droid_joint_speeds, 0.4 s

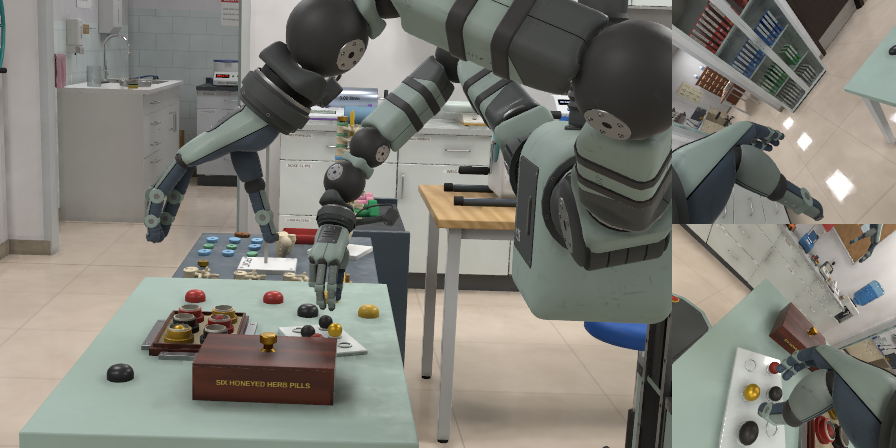R joints 153 51 -6 120 5 -29 -107, 382 -271 73, -1 0 -100, 25 97 0, 42, tips 12 12 105, 20 67 106, 5 66 105, -8 34 55. L joints 167 61 41 102 74 -15 -54, 467 376 310, 0 0 -100, -100 0 0, 81, tips 13 10 103, 18 -89 104, 3 -89 105, -11 -90 102. Torso joints 676. Base. Camera 329 1215 482, 3 -98 -19, -100 -4 3

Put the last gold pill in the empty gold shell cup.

[0.03, 0.02, -0.06, 0.05, 0.00, 0.04, -0.04, 0.47, 0.000, 0.000, 0.000, 0.000, 0.000, 0.000, 0.000, 0.000, 0.000, 0.000, 0.000, 0.000, 0.01, 0.00, 0.00, 0.01, 0.01, 0.00, 0.00, 0.00, 0.000, 0.000, 0.000, 0.000, 0.000, 0.000, 0.000, 0.000, 0.000, 0.000, 0.000, 0.000, 0.000, 0.000, 0.000, 0.000]
